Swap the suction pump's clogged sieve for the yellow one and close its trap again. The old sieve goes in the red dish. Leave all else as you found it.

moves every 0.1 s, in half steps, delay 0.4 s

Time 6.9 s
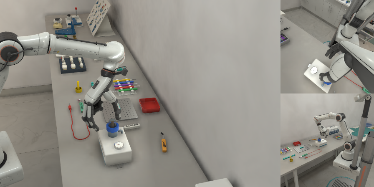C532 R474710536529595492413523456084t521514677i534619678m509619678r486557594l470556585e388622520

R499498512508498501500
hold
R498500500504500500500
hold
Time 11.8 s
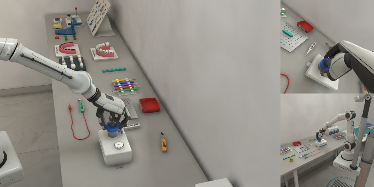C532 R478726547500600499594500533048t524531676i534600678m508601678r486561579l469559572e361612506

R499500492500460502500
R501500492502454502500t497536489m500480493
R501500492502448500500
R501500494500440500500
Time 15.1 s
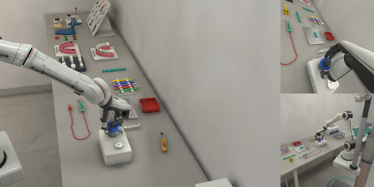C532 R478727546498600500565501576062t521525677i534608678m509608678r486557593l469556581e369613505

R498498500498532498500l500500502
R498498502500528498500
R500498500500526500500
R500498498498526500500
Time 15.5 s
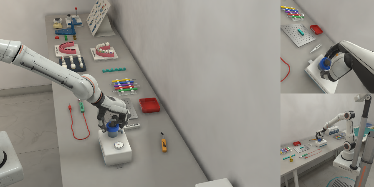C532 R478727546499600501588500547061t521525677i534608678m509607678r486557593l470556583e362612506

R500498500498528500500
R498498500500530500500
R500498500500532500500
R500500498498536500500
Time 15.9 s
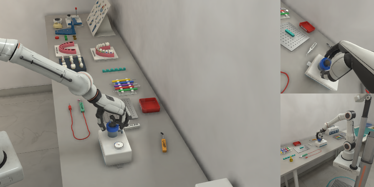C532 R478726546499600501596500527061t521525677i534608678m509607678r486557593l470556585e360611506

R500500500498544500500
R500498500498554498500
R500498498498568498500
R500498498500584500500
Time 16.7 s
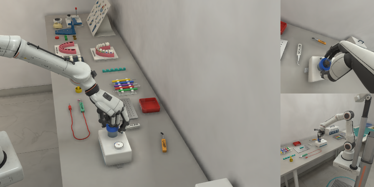C532 R478726546501600501591500459061t521525677i534608678m509607678r486557593l470556585e366613513

R498502500500604504500t501501500
R498502500500604504500
R498502500500604504500
R498504502502606504500
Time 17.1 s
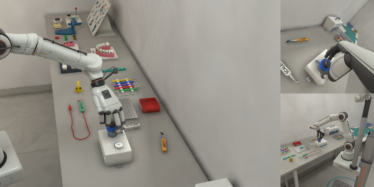C532 R478726547502600501539500408062t521525677i534608678m509607678r486557593l470556585e382621525

R496504502504606504500
R496502500504604504500
R498500500504604502500
R498502500504598502500
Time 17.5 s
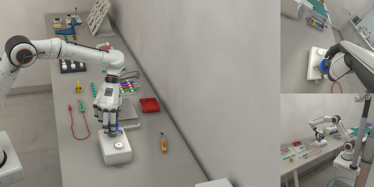C532 R479726547502600499461500408061t521525677i534608678m509607678r486557593l470556585e400634531

R498500500504590502500
R498498500504572502500
R498496502506550501500
R496498502506526501500
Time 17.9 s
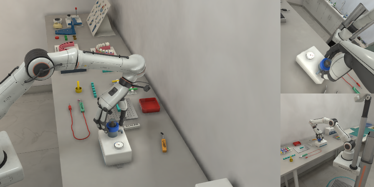C532 R479726547501600498407501462061t522525677i534608678m509607678r486557593l470556585e412644527

R498498500504508500500
R498498502
hold
Rt500504500i500496500m500497500
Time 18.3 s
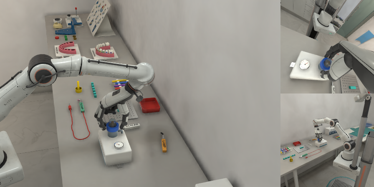C532 R478726547500600498400500509061t522525677i534608678m509607678r486557593l470556585e414644521

Rt500505500i500495500m500496500
Ri500494500m500496500
R498498498500498500500t500504500i500499500m500496500
R498498498500494500500t500504500m500501500
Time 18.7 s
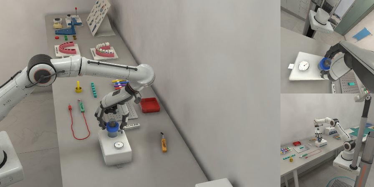C532 R478726547500600499401500511060t522526677i534607678m509607678r486557593l470556585e414644521

R500498498500486500500t500501500i500497500m500499500
R500498498500472500500t501515497i499489498m500493498r500501498l500500498
R498500500500444500500t502529492i498482496m500484495r500500496l501500496
R498500500500418498500t503537489i498479495m500481494l501501496
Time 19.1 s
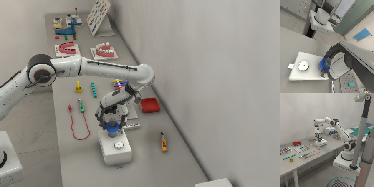C532 R478726547500600500400500509053t522530677i534605678m509604678r486557593l470556585e413644521

R498498500498404498500r499500496l501501496
R498498498498396500500t503536489i498478495m500481494r499500496l501501496
R500498498498394500500i497479495r500500496
R500498496498394498500r500501496l500501497
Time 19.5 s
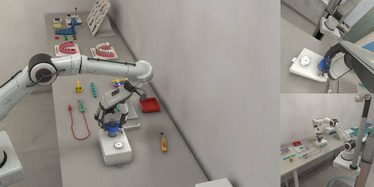C532 R478726547500600501405500469049t522533676i534603678m509603677r486557590l470556581e412644526

R500498496498396498500r500501496l500501497
R500498496498398498500
R500498496498396498500t505538488r500501496l500501497
R500498496500396496500
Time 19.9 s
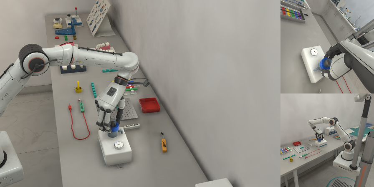C532 R478726547499600501456501410048t520532676i534601678m509602677r486557585l470557577e400634531

R500498496500400498500
R502498496500402498500i498482496r499502499l500501499
R502500496502404498500
R502500496502406498500
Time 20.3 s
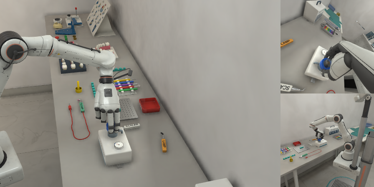C532 R478726547499600500535500406048t520532676i534600678m509601677r486558581l469559573e382621525

R502500496502418498500r500502499
R500500496502428498500
R502500498502438498500
R502502498502452500500
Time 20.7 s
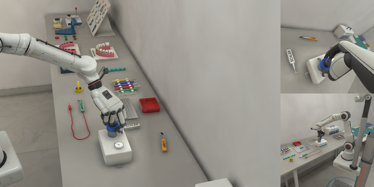C532 R478726547499600499589501455048t521531676i534600678m509601677r486560580l469560573e366613513

R502500498502460500500
R502500498504466500500
R502500498504470500500
R502500498502474500500
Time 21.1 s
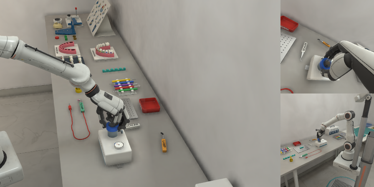C532 R478726547499600499600501502048t522532676i534601678m509601677r486561579l469560572e360612508

R502500500502474500500
R502500500502474500500
R502500500502474502500
R502500500502470502500
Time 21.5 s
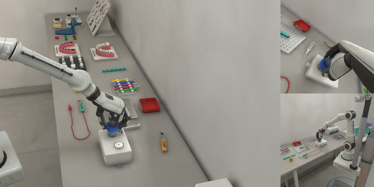C532 R478726547500600499596500527048t522532676i534601678m509601677r486561579l469560572e360611506

R502500500502466500500
R502500500502462500500
R502500502502456502500
R502500502502452502500
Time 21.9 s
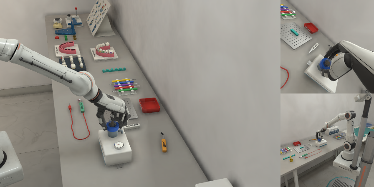C532 R478726547500600499588500547048t522532676i534601678m509601677r486561579l469560572e362612506

R502500502502444502500
R502500502502430502500
R502498502502418502500
R502498502502410502500
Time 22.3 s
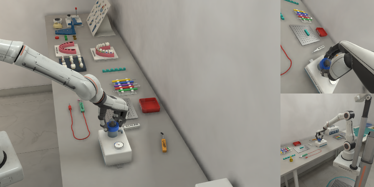C532 R478726547500600499568500573048t522532676i534601678m509601677r486561579l469560572e368613506

R502498502500404504500
R502498502500400504500
R502498502500404504500
R500498500498420504500
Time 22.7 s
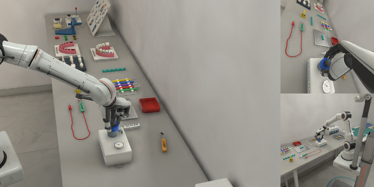C532 R478726547502600499515500599048t523532676i534601678m509601677r486561579l469560572e383618505

R500498500498444504500
R500498502498472504500
hold
R500498500
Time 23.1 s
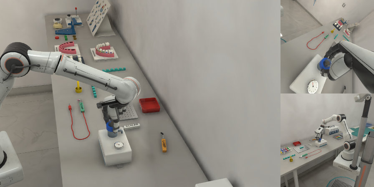C532 R478726547502600500447501585048t523532676i534601678m509601677r486561579l469560572e401629509

hold
Rt501525494i498487497m500489497
Rt500506499i499497499m500497499
Rt500499500i500501500m500501500
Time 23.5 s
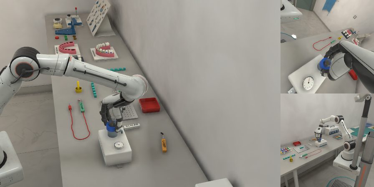C532 R478726547500600500437500578048t523532676i534601678m509601677r486561579l469560572e404632510

R500498500500502500500t500499500i500501500m500501500
R498498500500508500500t500498500i500502500m500502500
R498498500500520500500t500498500i500502500m500502500
R498498498500540500500t499494500i500505500m500506500r500499502l500499502
R498498498500568500500t499495500i499504500m500504500r500500505l501497507
R496496498502590498500t499497500i499502500m500502500r500498505l500498505
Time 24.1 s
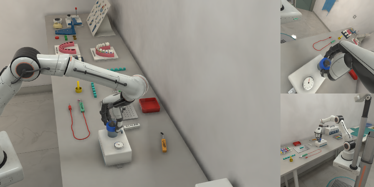C532 R478726547500600500438500578053t524529676i535604678m509603677r486561579l469560572e404632510

R496496498502600498500t499500500r500497509l501498507
R496496498502600498500t499501500l501499505
R496498500502594496500r500501505l501498504
R496498500502586496500r500500503l501499503
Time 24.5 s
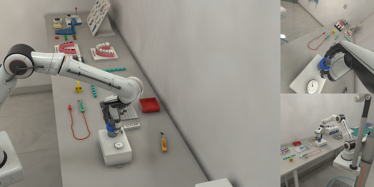C532 R479726547499600499473501596063t523524677i534608678m509608678r486561583l469558577e394624507

R496496500500576496500r500500503
R496496498500566496500r500499502
R496498500500556496500r500499502
R498498500500546498500l500500501
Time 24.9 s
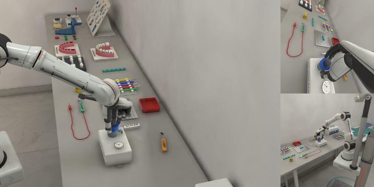C532 R478726547498600500545501590062t522525677i534608678m509608678r486559591l469556583e374615505

R498498500498538498500
R498498500498534498500
R498498500500532498500
R500498500500530500500
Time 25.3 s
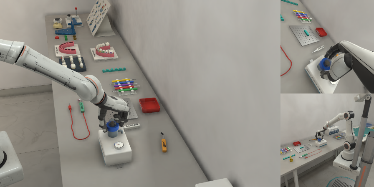C532 R478726547499600501581500559062t522525677i534608678m509608678r486557593l470555584e364612506

R498498500498526500500
R498498500498526500500
R498498500498528500500
R500500498498530498500
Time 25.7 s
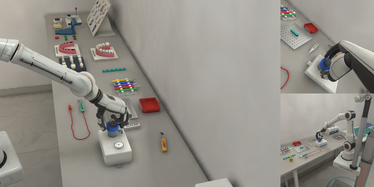C532 R478726547500600501593500536062t522525677i534608678m509608678r486557594l469555585e361612506

R500500498500534498500
R500498500500540500500
R500498500498548500500
R500498500498556500500
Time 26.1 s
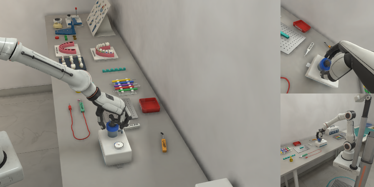C532 R478726547499600500599500515062t522525677i534608678m509608678r486557594l469555585e360611507

R500500498500570500500
R500500498500584500500
R498500500498596502500
R498500500498600502500
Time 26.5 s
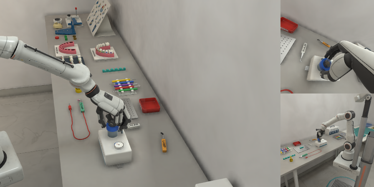C532 R478726547500600501598500482062t522525677i534608678m509608678r486557594l469555585e362612510

R498500500498600502500
R498502500498602504500
R498502500500604504500t500501500
R496504500500604504500
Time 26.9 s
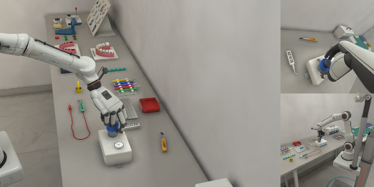C532 R478725547501600501567500426062t522525677i534608678m509608678r486557594l469555585e374616519

R496502500502604504500
R496502500502606504500
R496502500502606504500
R498504502504604504500
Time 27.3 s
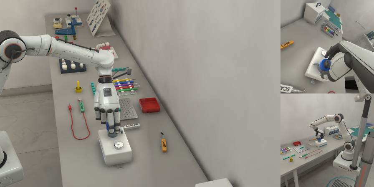C532 R479725547502600500496500400062t521525677i534608678m509608678r486557594l469555585e392628530

R498502502504600502500
R498500500504596502500
R496498500504588502500
R498498500506568501500
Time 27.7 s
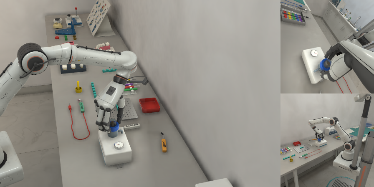C532 R478725547501600498425500434061t522525677i534608678m509608678r486557594l469555585e408641530

R498498502506544499500
R496498502504520500500
R496496500
R498498500504500500500
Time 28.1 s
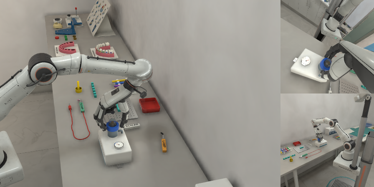C532 R478726546500600497400500496061t522525677i534608678m509608678r486557594l469555585e413644523

hold
R498498500
hold
hold
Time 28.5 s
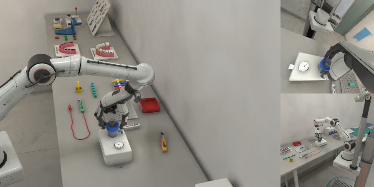C532 R478726547500600499401500511061t522525677i534608678m509608678r486557594l469555585e413643521

R496496498
hold
hold
hold
Rt500505500i500494500m500496500
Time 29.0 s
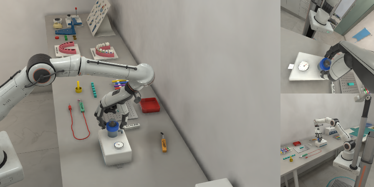C532 R478726547500600500401500511061t522525677i534608678m509608678r486557594l469555585e413643521

R498498498500498500500
Ri500494500m500496500
R498500500500496500500t500499500i500494500m500496500
R498500500500490500500t500499500i500499500m500501500
R498498500500476500500t501514498i499493499m500495499r500500498l501500498
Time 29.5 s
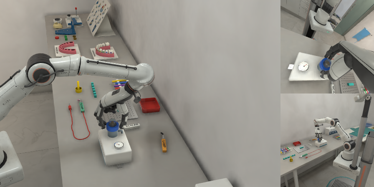C532 R478725547500600500401500510057t522527677i534605678m509606678r486557594l469555585e413643521

R500498498500448500500t502530494i498487497m500489497r500500496l501501496
R500498500500424500500t503539489i498480495m499483495r500500496
R498498500498408498500r500500496l501501496
R496498498498398498500t502538489i498477494m499481494r500500496l501501496
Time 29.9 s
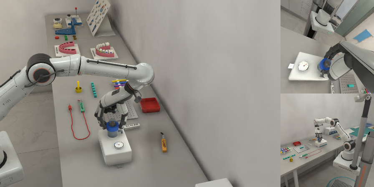C532 R478725547500600500400500504054t522528677i534602679m509604678r486557594l469555585e413643522

R496498498498394498500r500500496
R498498498496394498500r500501496l500501497
R498498498496394498500t503539488i497479494r499501496l500501497
R498498498498394500500
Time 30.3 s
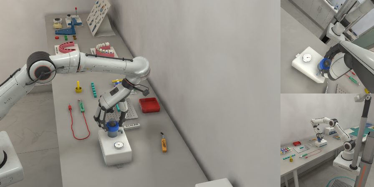C532 R478725547500600501415501447049t522532677i534601678m508602677r486557589l470556580e407640529

R498498496498396500500r499501496l500501497
R496498496498396498500
R496500496500396496500
R496500496500400498500i498480495r500502498l500501498
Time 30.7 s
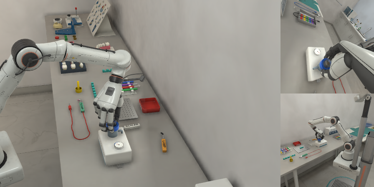C532 R478725547500600501480501402049t521531677i534600678m508601677r486558584l470558576e392627529

R496500496500400498500
R495500494500402498500
R495500494500412498500r500502499
R495502494502424498500
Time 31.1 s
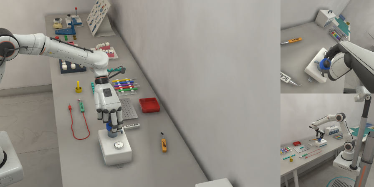C532 R478725547499600501555501417049t522530677i534600678m508601677r486558581l469559573e374616519

R495502494502434498500
R496502496502446498500
R498502496502456498500
R497502494502464500500
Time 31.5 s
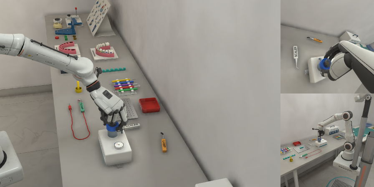C532 R478725547499600499596501472049t522531677i534600678m508601677r486561579l469560572e362612510

R498502496502468500500
R498502496502470500500
R498502496500472500500
R498502496500472500500
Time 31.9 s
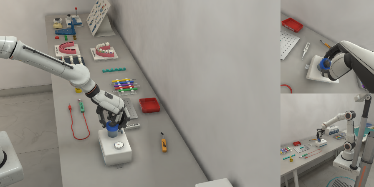C532 R478725547500600500599500511049t522531676i534600678m508601677r486561579l469560572e359611507

R498502496502472500500
R498502496502470500500
R498502496502468500500
R498500496502462500500
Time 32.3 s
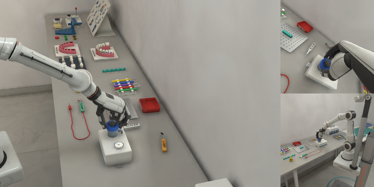C532 R478725547500600499594501533049t522531677i534600678m508601677r486561579l469560572e360611506

R498500496502456500500
R500500498502450502500
R500500498502444502500
R500500498502432500500
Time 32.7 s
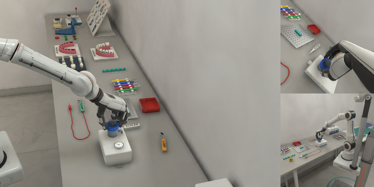C532 R478725547500600499584500554048t522531676i534600678m508601677r486561579l469560572e363612506

R500500498500422500500
R500500498500412502500
R500498498500404504500
R500498498500400504500
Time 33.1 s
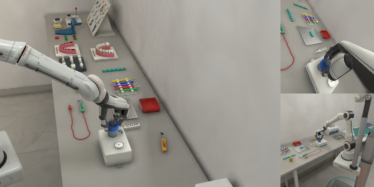C532 R478725547500600500556500583049t521531676i534600678m508601677r486561579l469560572e373614505

R500498498500402504500
R500498498500418504500
R500498500500440502500
R500498500500466502500
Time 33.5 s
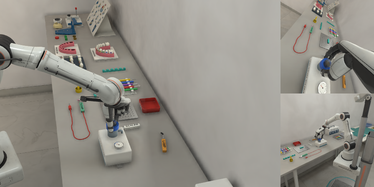C532 R478725547501600499489501599049t522531677i534600678m508601677r486561579l469560572e392623507

hold
hold
hold
Rt501520496i498489498m500491498
